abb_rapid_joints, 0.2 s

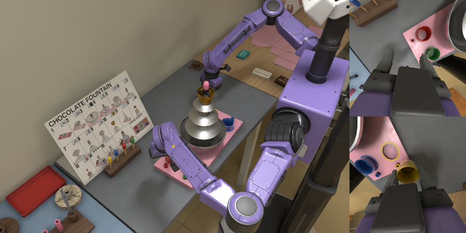R joints 113 28 58 105 -53 -78 21, 465 -86 108, 0 -1 -100, 94 -35 1, 56. L joints 150 96 31 119 -61 -89 6, 447 365 154, 23 -24 -94, -71 -70 0, 72. Torso joints 743. Base. Camera 31 993 1116, 36 -61 -71, -87 -50 0
T_ROB_R: MoveAbsJ [113.0,27.9,57.7,105.0,-52.8,-77.5,20.5], vmax, fine, tool0;
T_ROB_R: g_MoveTo 55.6;
T_ROB_L: MoveAbsJ [150.4,95.8,30.7,119.1,-60.8,-89.2,6.4], vmax, fine, tool0;
T_ROB_L: g_MoveTo 71.7;
Set_torso [742.7];
Set_base [0.0,0.0,0.0];

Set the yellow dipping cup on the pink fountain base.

T_ROB_R: MoveAbsJ [109.1,20.8,60.1,105.4,-56.2,-75.3,17.6], vmax, fine, tool0;
T_ROB_R: g_MoveTo 45.6;
T_ROB_L: MoveAbsJ [150.7,88.3,30.9,109.5,-57.5,-85.6,7.0], vmax, fine, tool0;
